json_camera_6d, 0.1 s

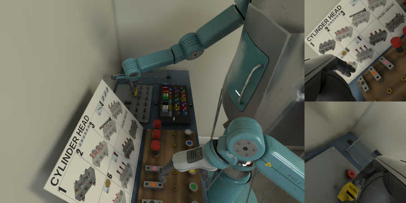R -100 -63 1019, 0 77 64, 5 -64 77, 23, tips 15 20 124, 15 73 125, 6 44 74. L 91 212 525, 3 77 64, 100 3 -8, 96, tips 15 12 123, 21 -106 124, 4 -106 125. Base. Camera 647, 0 -77 -64
{"right": {"position": [-0.100, -0.063, 1.019], "rotation": [-0.999, -0.030, 0.040, 0.049, -0.640, 0.767], "gripper": 0.023, "thumb": [0.015, 0.020, 0.124], "index": [0.015, 0.073, 0.125], "middle": [0.006, 0.044, 0.074]}, "left": {"position": [0.091, 0.212, 0.525], "rotation": [0.079, -0.641, 0.764, 0.996, 0.027, -0.080], "gripper": 0.096, "thumb": [0.015, 0.012, 0.123], "index": [0.021, -0.106, 0.124], "middle": [0.004, -0.106, 0.125]}, "base": [0.000, 0.000, 0.000]}

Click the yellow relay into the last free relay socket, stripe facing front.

{"right": {"position": [-0.100, -0.062, 1.019], "rotation": [-0.999, -0.030, 0.039, 0.049, -0.639, 0.768], "gripper": 0.021, "thumb": [0.015, 0.023, 0.124], "index": [0.015, 0.071, 0.125], "middle": [0.006, 0.044, 0.074]}, "left": {"position": [0.091, 0.212, 0.525], "rotation": [0.079, -0.641, 0.764, 0.996, 0.027, -0.080], "gripper": 0.096, "thumb": [0.015, 0.012, 0.123], "index": [0.021, -0.106, 0.124], "middle": [0.004, -0.106, 0.125]}, "base": [0.000, 0.000, 0.000]}
